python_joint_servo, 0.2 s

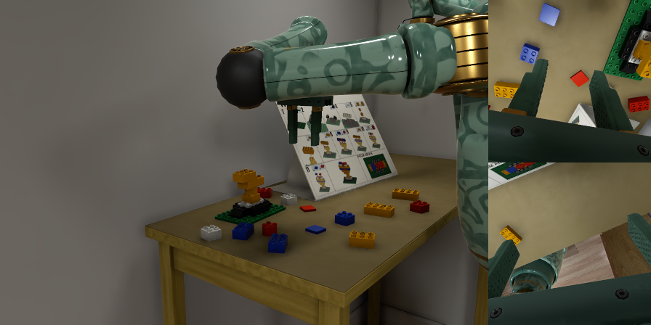R joints 123 49 -91 75 -134 141 152, 543 -361 1135, 0 0 -100, 0 -100 0, 110. L joints 91 51 -69 120 140 -132 43, 430 222 995, 1 1 -100, 96 27 1, 43. Torso joints 276. Base. Camera -269 876 1134, 80 -57 -19, -58 -81 -2
right.servo_j([2.146, 0.863, -1.589, 1.312, -2.344, 2.467, 2.661])
right.gripper.move(0.110)
left.servo_j([1.585, 0.895, -1.207, 2.101, 2.441, -2.311, 0.742])
left.gripper.move(0.043)
torso.move(0.276)
base.move(0.000, 0.000, 0.000)

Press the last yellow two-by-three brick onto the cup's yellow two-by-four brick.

right.servo_j([2.145, 0.863, -1.588, 1.312, -2.345, 2.466, 2.662])
left.servo_j([1.654, 0.904, -1.245, 2.210, 2.506, -2.280, 0.843])
